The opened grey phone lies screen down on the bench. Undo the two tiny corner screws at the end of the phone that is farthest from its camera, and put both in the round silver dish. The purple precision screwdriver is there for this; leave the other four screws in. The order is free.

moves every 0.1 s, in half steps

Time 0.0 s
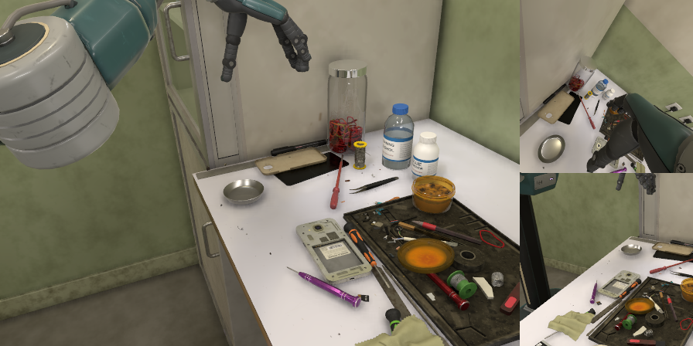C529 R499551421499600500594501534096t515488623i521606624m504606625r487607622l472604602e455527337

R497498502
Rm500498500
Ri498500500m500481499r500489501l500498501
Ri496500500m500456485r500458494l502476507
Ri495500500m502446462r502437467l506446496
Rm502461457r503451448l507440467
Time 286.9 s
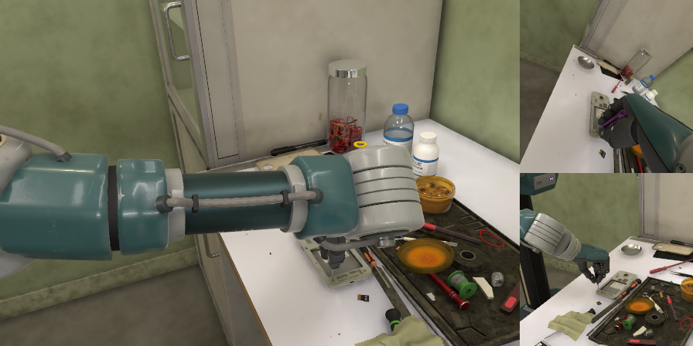C529 R519599364495599513504487599000t515540624i525556626m506550624r490541561l479540555e446539316

R497492502498504501500
R497490502500520500500
R494490501500540500500
R492492498500564500500
R491496501499580498500
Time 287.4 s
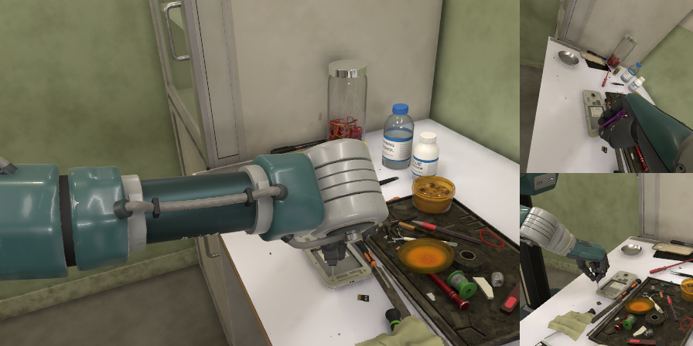C529 R518598364499599513536488592000t515540624i525556626m506551624r490541561l479540555e440537308

R492496503499580498500e453470444
R493496504502566499500
R496496505502556499500
R495500503500552500500e487470491
R493498504500552500500
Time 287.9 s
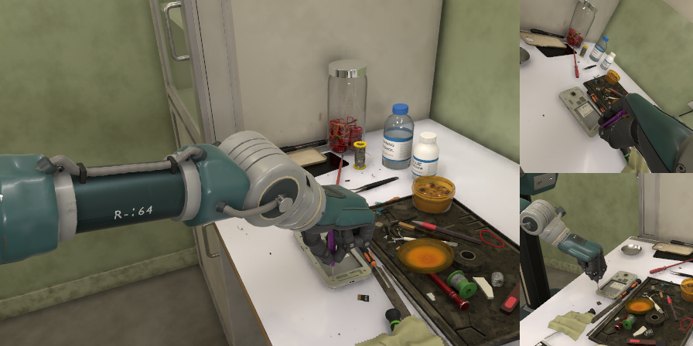C529 R518598364506599511579488561000t515540624i525556626m506551624r490541561l479540555e432530299

R495498503500550500500e497472499
R496498505500550500500
R496498505500550500500
R496498505500556500500
R498498504502568499500
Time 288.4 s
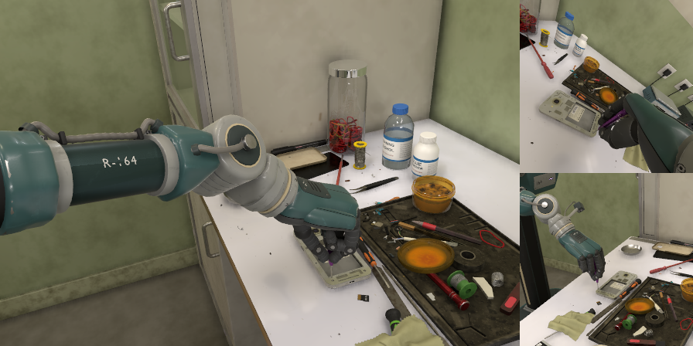C529 R517598365510599507597488520000t515540624i525556626m506551624r490541561l479540555e432527299

R499498506502580499500e534498535
R498498508501590497500
R500498507499600498500
R501498509500604500500e567498592
R501498509501606502500e566496605
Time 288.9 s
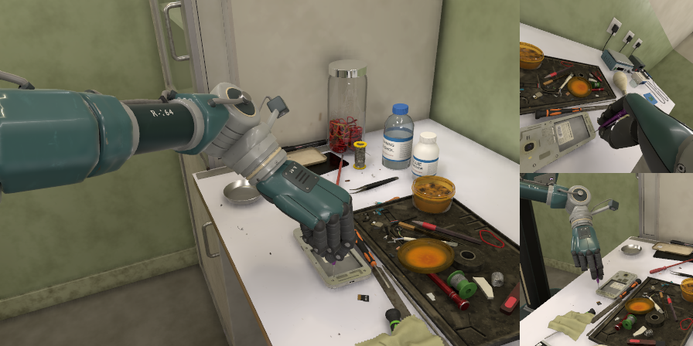C529 R518598366514599498581488443000t515540624i525556626m506551624r490541561l479540555e444526313

R500498507501606502500
R500498504498606501500
R500498504499606503500
R501500506501604502500e537530611
R500500504501600502500
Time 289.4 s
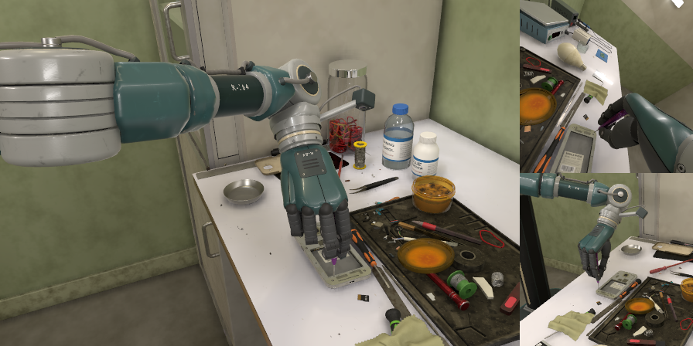C529 R519597366506599488505488401000t515540624i525556626m506551624r490541561l479540555e456531340

R501498502501594502500
R500500500501582502500
R500498500500566500500
R498498501500538500500e500514564
R496498500499504498500
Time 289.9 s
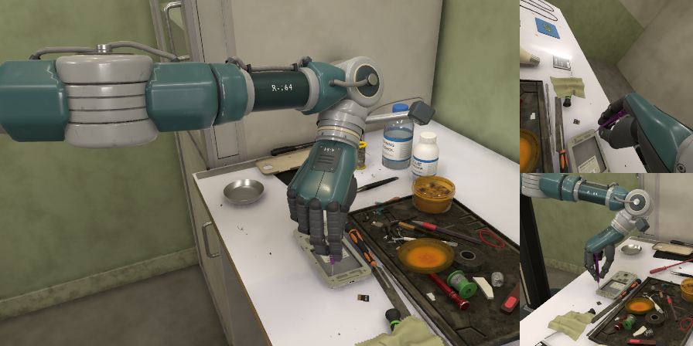C529 R519598367498599487452488413000t515540624i525556626m506551624r490541561l479540555e458537361

R496496500499488498500
R496496498
hold
hold
hold
R496502500
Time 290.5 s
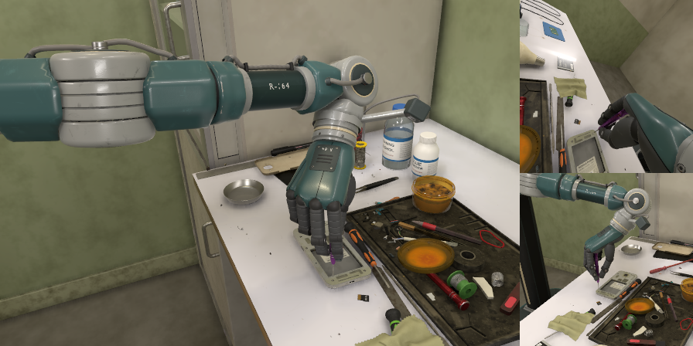C529 R519598366499599486457487411000t515540624i525556626m506551624r490541561l479540555e458536359

R496506500
R496506500
R497504502
R497504502
hold
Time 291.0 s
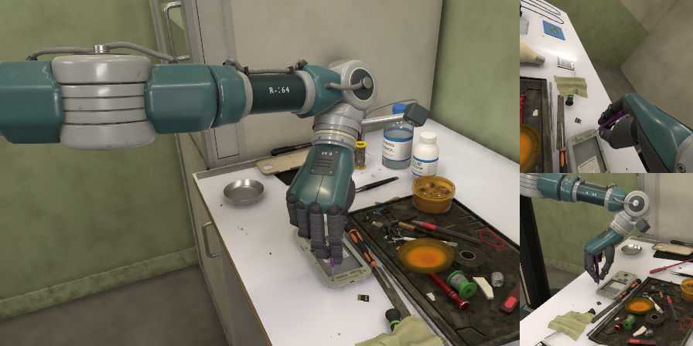C529 R519599367499599486457487411000t515540624i525556626m506551624r490541561l479540555e458537359

R496502500
hold
hold
hold
R497504499500484500500
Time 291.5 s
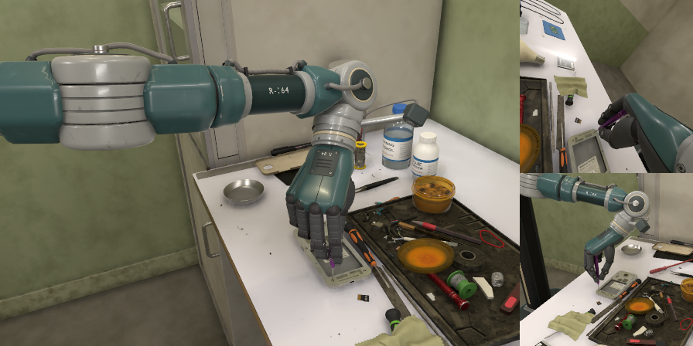C529 R519599366500599486457487410000t515540624i525556626m506551624r490541561l479540555e458537359

R496504500500466500500
R494504499500446500500e498480440
R493504500500432500500
R492504498500422500500
R492506498500420500500e482474419
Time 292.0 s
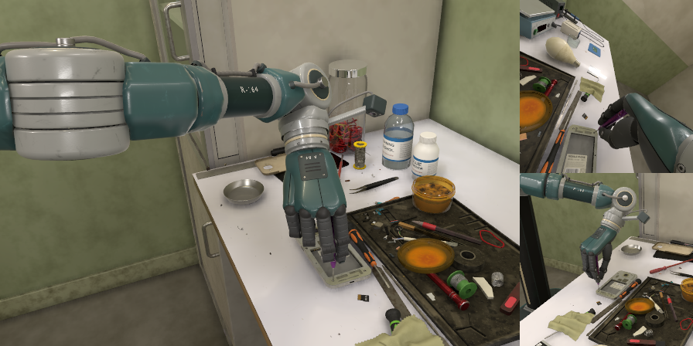C529 R518599366506599488509488401000t515540624i525556626m506550624r490541561l479540555e457532344

R492504498500420500500
R492506498498420501500
R493506497498420501500
R493504497500422500500e465486422
R492506495500422500500
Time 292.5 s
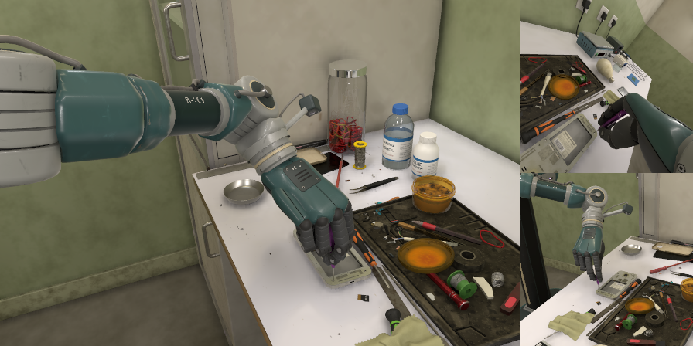C529 R518599366512599495568488428000t515540624i524556626m506550624r490541561l479540555e450527324

R492506495500420500500
R494506494500420500500
R494506494500420500500e452502431
R497506495498420501500e451500437
R497506495498420501500
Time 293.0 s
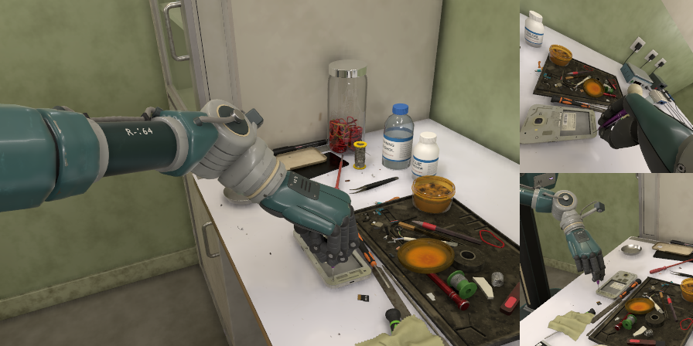C529 R517599366513599504599488488000t515540624i525556626m506550624r490541561l479540555e439526306

R496508493498420501500
R496506493500422500500e468492468
R497506495500434500500e483488485
R500506496500448500500
R500506496500454500500
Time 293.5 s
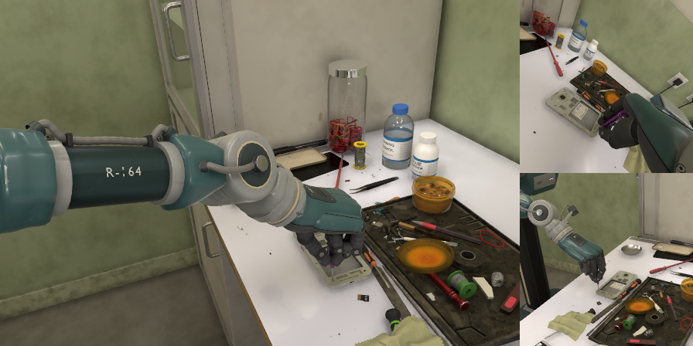C529 R517599365509599510590488543000t515540624i525556626m506550624r490541561l479540555e432524300

R500506496500456500500e502516499
R500506496500456500500
R498508497500454500500e504542500
R499506498500450500500
R499506498498440501500
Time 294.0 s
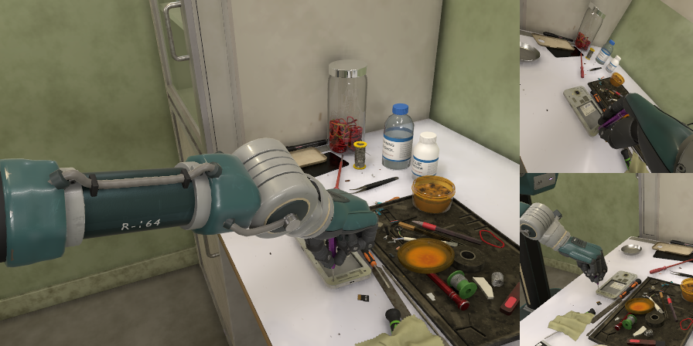C529 R518599364504599513566487574000t515540624i525556626m506550624r490541561l479540555e433530300

R500506500498428501500e532546536
R500506500500422500500
R500506500500422500500
R498506501500434500500
R497506502500452500500
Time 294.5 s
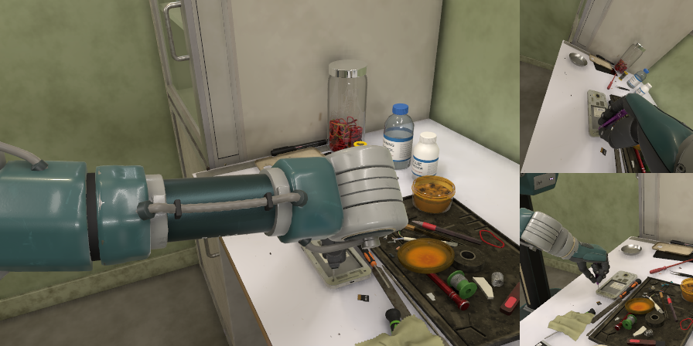C529 R519599364496599513512487598000t515540624i525556626m506550624r490541561l479540555e443539312

R496506500500474500500
hold
R496506500498496501500
hold
hold
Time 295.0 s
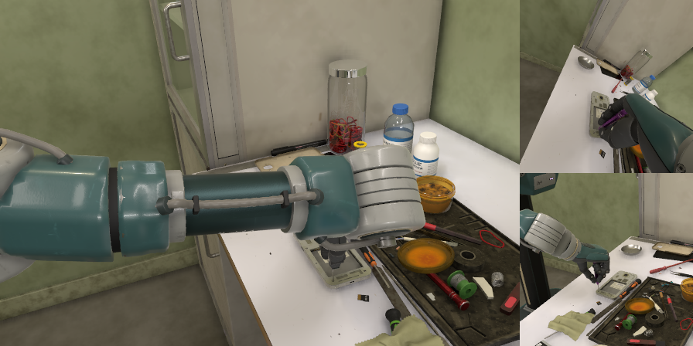C529 R519599364495599513504487599000t515540624i525556626m506550624r490541561l479540555e446540317

hold
R496500500
R497494502
R497486502
R497480502
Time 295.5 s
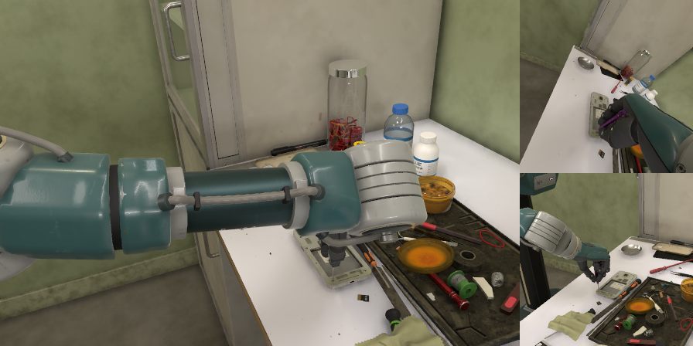C529 R519598364495599513504487599000t515540624i525556626m506551624r490541561l479540555e446539316

hold
hold
hold
R496498500500520500500
R496500500500544500500e466488450
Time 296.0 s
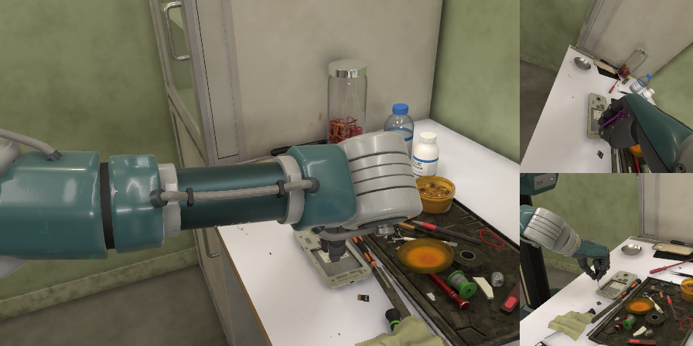C529 R519597364496599513513488598000t515540624i525556626m506551624r490541561l479540555e445538315

R492500498500568500500
R491500501500580500500
R492498503499578498500
R493498504501566497500
R496498505502556499500
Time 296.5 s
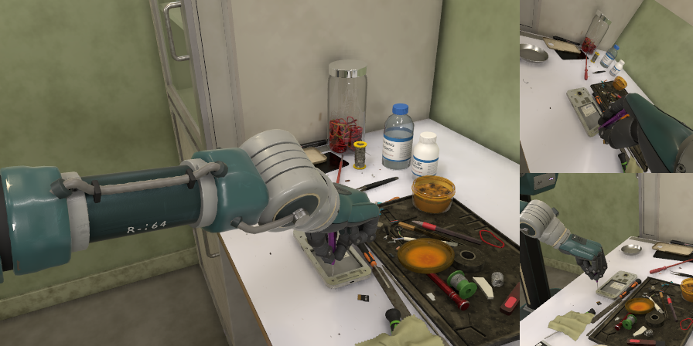C529 R518597364504599512563488577000t515540624i525556626m506551624r490541561l479540555e433533300

R495500503502552499500
R495498503500552500500e494460499
R493498504500552500500
R496496505500550500500
R495502503500550500500
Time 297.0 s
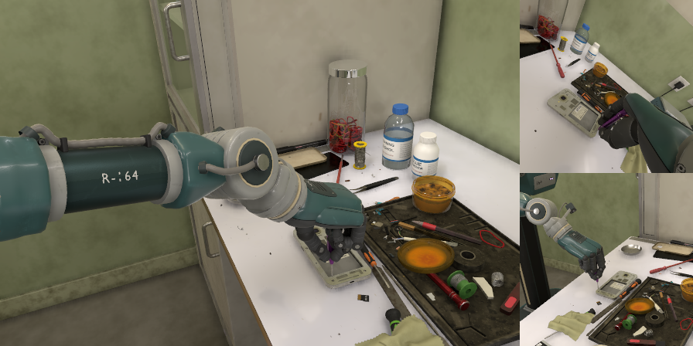C529 R517597365509599509591488539000t515540624i525556626m506551624r490541561l479540555e431526298

R498500504500558500500e512498511
R497500507500570500500
R498498508502582499500
R498498508502592499500e548496555
R500498507500600500500
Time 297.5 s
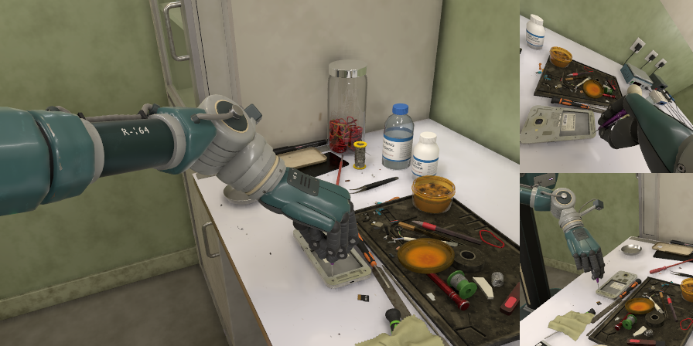C529 R517598366513599503596488473000t515540624i525556626m506551624r490541561l479540555e438526305

R500498507500604500500
R500500507500606500500
R501500506498606501500e559506609
R501500506499606503500
R501498506501606502500
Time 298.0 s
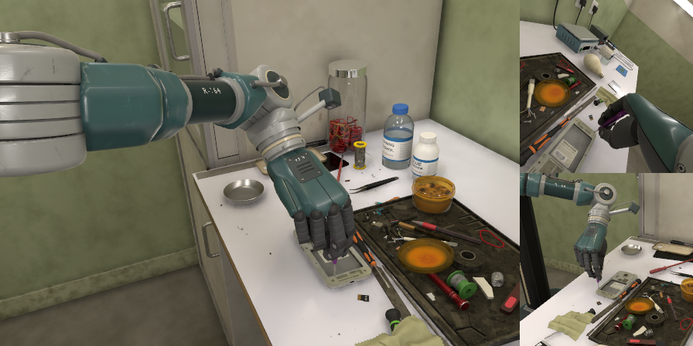C529 R518597366510599491538488408000t515540624i525556626m506551624r490541561l479540555e453527330

R500500504501606502500
R500498504501600502500e525530607
R502498503501594502500
R501498502500580500500
R500502500498564501500
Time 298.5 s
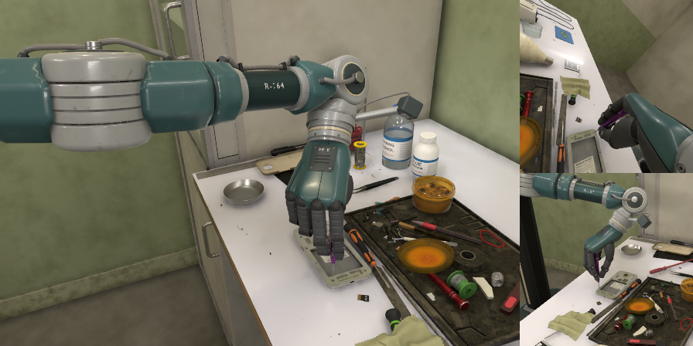C529 R519598367500599487460488409000t515540624i525556626m506551624r490541561l479540555e458535355

R497498499
R496496500499500498500
R495496496499486498500
hold
hold
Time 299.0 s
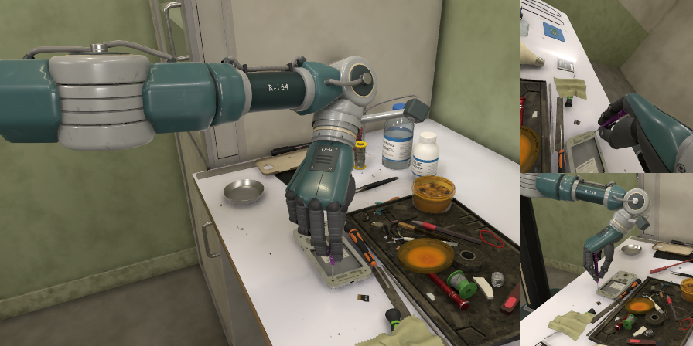C529 R519598366499599486457487410000t515540624i525556626m506551624r490541561l479540555e458536359

hold
hold
R497502502
R497506502
R497506502
R496504500
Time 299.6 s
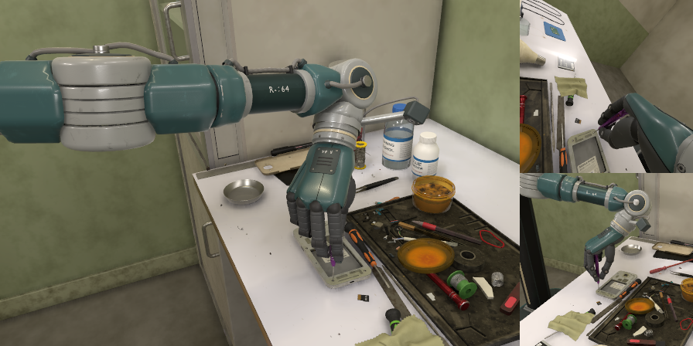C529 R519599367499599486458487410000t515540624i525556626m506551624r490541561l479540555e458537359

R496504500
R496504500
hold
hold
R496504500500486500500e500494486
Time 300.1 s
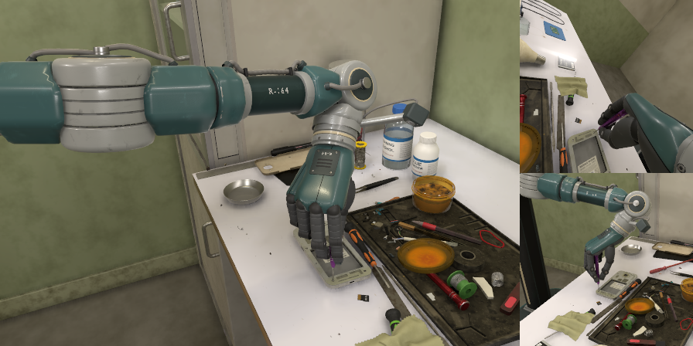C529 R519599367499599486457487410000t515540624i525556626m506550624r490541561l479540555e458537360

R496504500500468500500
R494504499500446500500
R493504500500430500500
R492504498500422500500
R492504498500422500500
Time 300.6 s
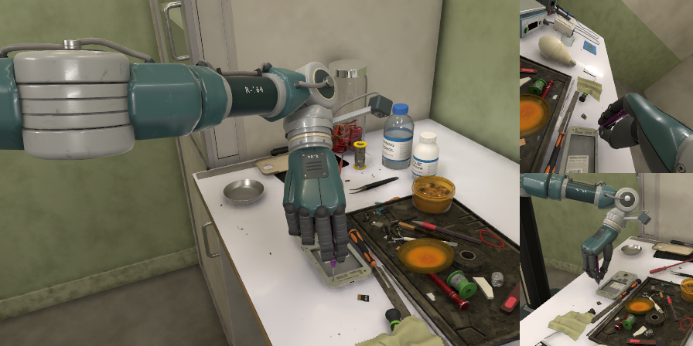C529 R519599367506599487502487401000t515540624i525556626m506550624r490541561l479540555e457532344

R492504498500422500500
R492504498500420500500e474474422
R493504497498420501500
R493504497498420501500
R493506497500420500500e460490421
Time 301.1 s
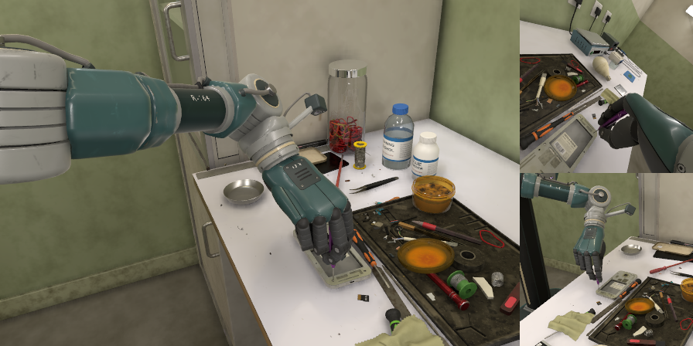C529 R518599366512599493564487424000t515540624i524556626m506550624r490541561l479540555e450527324

R494506494500420500500
R494504494500420500500
R496506493498420501500
R497506495500420500500e450502435
R497506495500420500500
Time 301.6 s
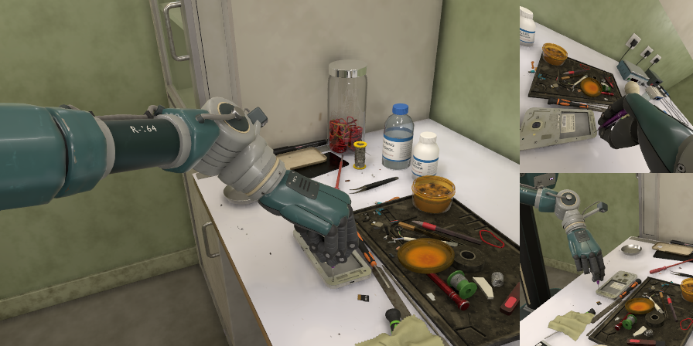C529 R517599366513599503597487481000t515540624i524556626m506550624r490541561l479540555e439526306

R497506495498422501500
R497506495498424501500
R497506495500434500500
R499506494500446500500e490488492
R500506496500454500500
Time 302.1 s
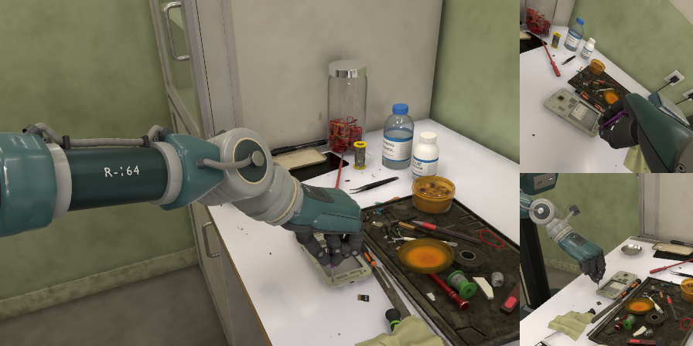C529 R517599365509599510591488539000t515540624i525556626m506550624r490541561l479540555e432525300

R501506497500456500500e499510498
R501506497500456500500
R500506496500454500500e504542500
R499506498498450501500
R499506498498440501500
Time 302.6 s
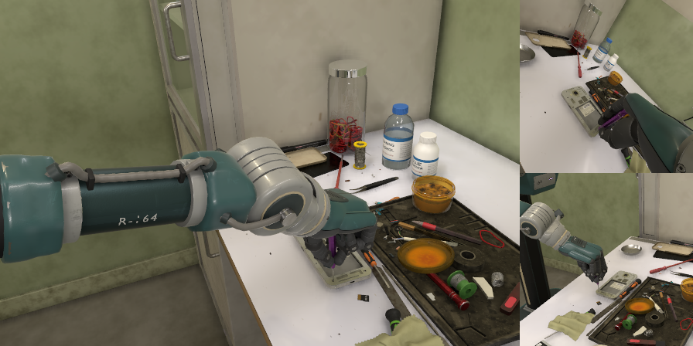C529 R518599364505599512569488571000t515540624i525556626m506550624r490541561l479540555e433530300

R500506500500428500500e531550535
R502506499500422500500
R500506500500422500500
R499506503500434500500
R498506501500452500500
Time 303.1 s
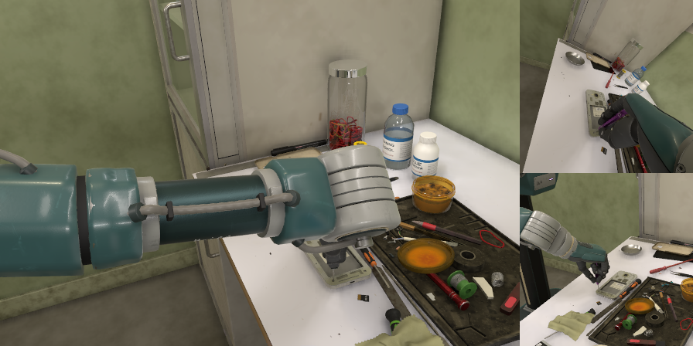C529 R519599364497599513516487598000t515540624i525556626m506550624r490541561l479540555e443539312

R496506500500472500500
hold
hold
hold
hold
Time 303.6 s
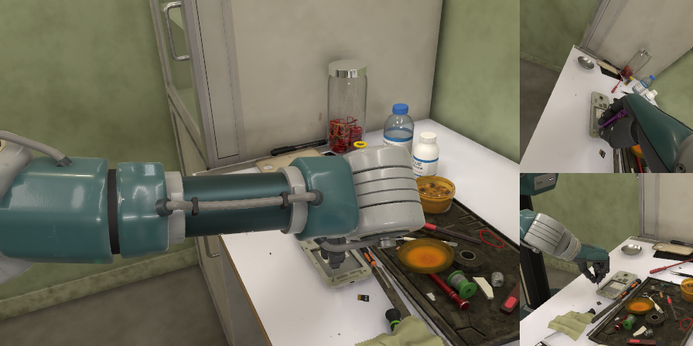C529 R519599364496599514504487599000t515540624i525556626m506550624r490541561l479540555e446540316

hold
hold
hold
hold
R498500501
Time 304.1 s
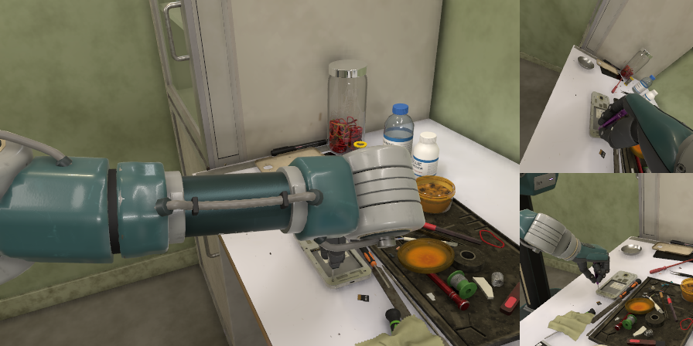C529 R519599364495599513504487599000t515540624i525556626m506550624r490541561l479540555e446540316

R498494501
R498486501
R497480502
hold
hold
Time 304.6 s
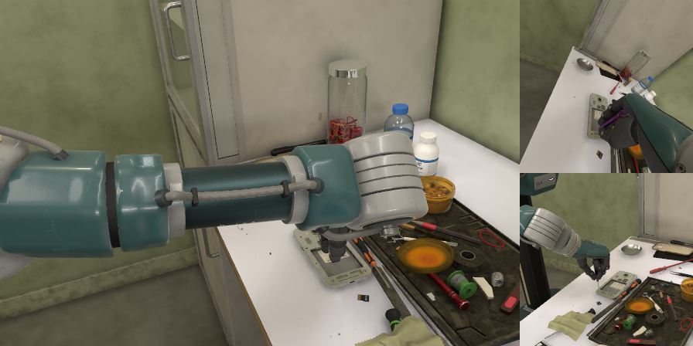C529 R519597364495599513504487599000t515540624i525556626m506550624r490541561l479540555e446539316

hold
R496498500500520500500e486488478
R494500501500544500500
R492498498500568500500
R491500501500580500500
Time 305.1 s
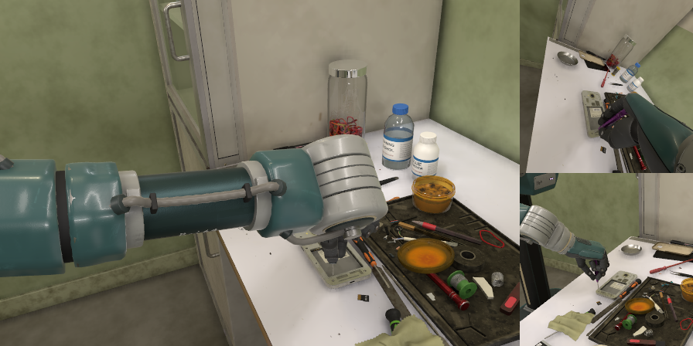C529 R518597364499599513537488592000t515540624i525556626m506550624r490541561l479540555e440536307

R492498503500578500500
R493498504500566500500
R496498505500556500500
R495500503500552500500
R495500503502552499500e493464497
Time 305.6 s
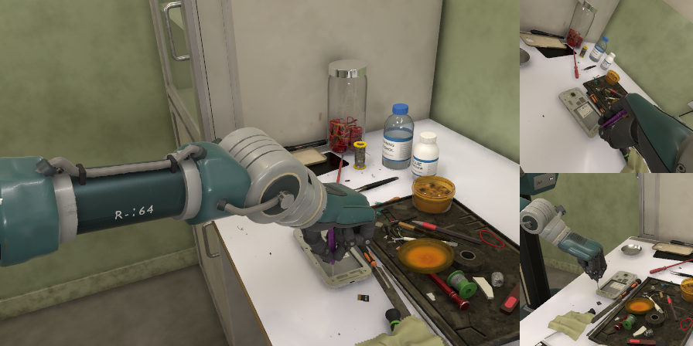C529 R518597364506599511579488561000t515540624i525556626m506550624r490541561l479540555e431531298

R495498503502552499500
R494496506500550500500
R495500503500550500500
R498502504500558500500e512500511
R498500504500570500500
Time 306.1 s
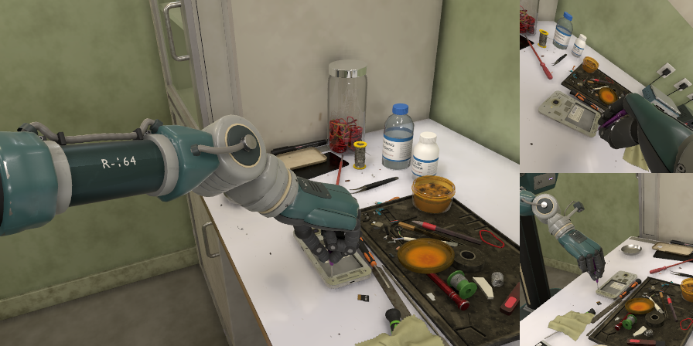C529 R517598365510599508598488519000t515540624i525556626m506550624r490541561l479540555e432527299

R498498508499582498500
R498498508499592498500e550494556
R498500508500600500500
R500496507500604500500
R500498507500606500500e566502605
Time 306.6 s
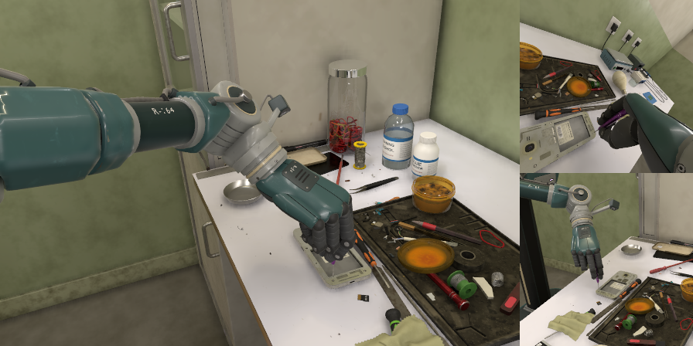C529 R517597366513599498580488442000t515540624i525556626m506550624r490541561l479540555e444526314

R501500506500606500500
R501500506498606501500
R501498506499606503500
R501498506501606502500e535528612
R500500504501600502500
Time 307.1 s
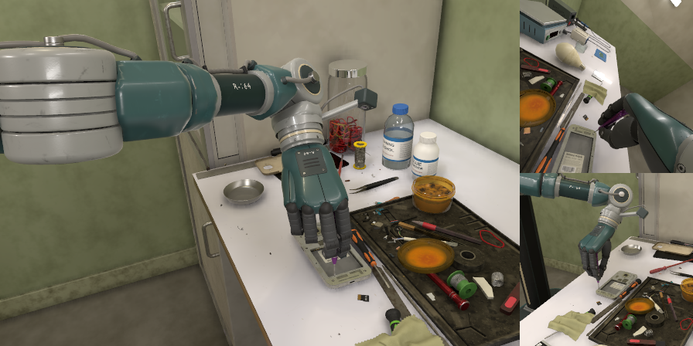C529 R519597366506599488503488401000t515540624i525556626m506550624r490541561l479540555e456531340

R501500502501594502500
R500500500501580502500
R500498500500564500500
hold
R496498500499502498500e502498511
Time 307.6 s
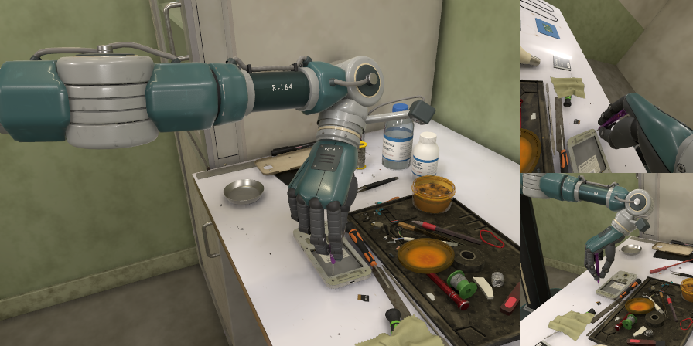C529 R519598367498599487453487413000t515540624i525556626m506550624r490541561l479540555e458538362

R494498499499488498500
hold
hold
hold
hold
R497502499
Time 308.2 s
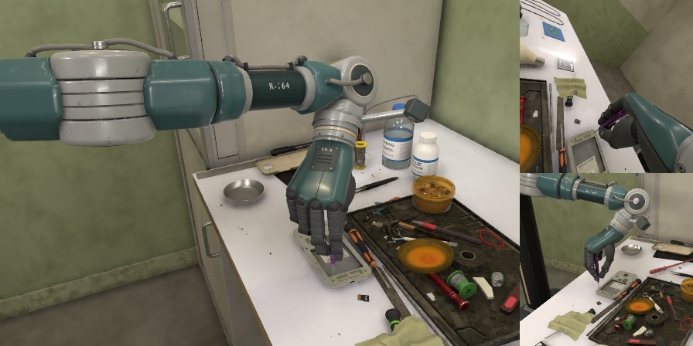C529 R519598367499599486457487411000t515540624i525556626m506550624r490541561l479540555e458536359

R497504499
R497506499
R496504500
R496504500
hold
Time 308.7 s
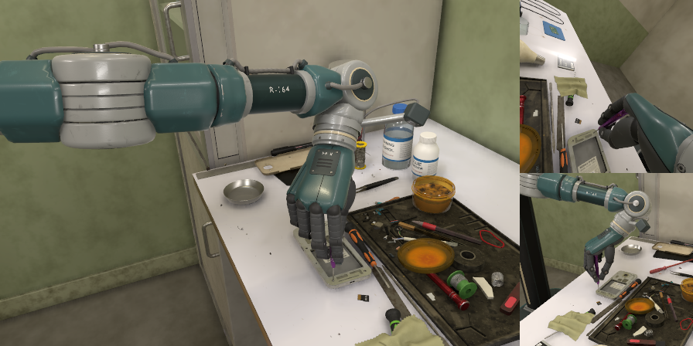C529 R519599366499599486457487411000t515540624i525556626m506550624r490541561l479540555e458537359

R497502502
hold
hold
hold
hold
R496504500500484500500
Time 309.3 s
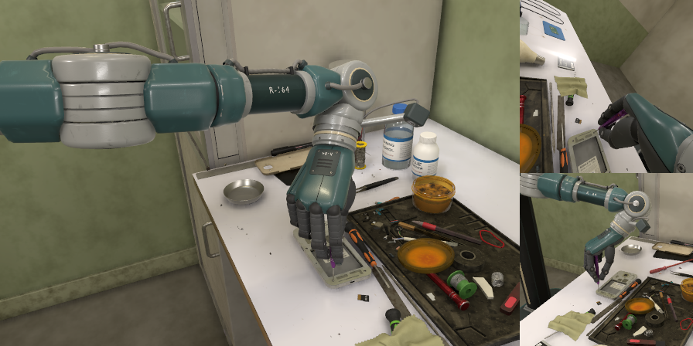C529 R519599366499599486457487411000t515540624i525556626m506550624r490541561l479540555e458537360

R496504500500466500500
R494504499500446500500
R493504500500432500500
R490504499500422500500
R492504498500420500500e482472419
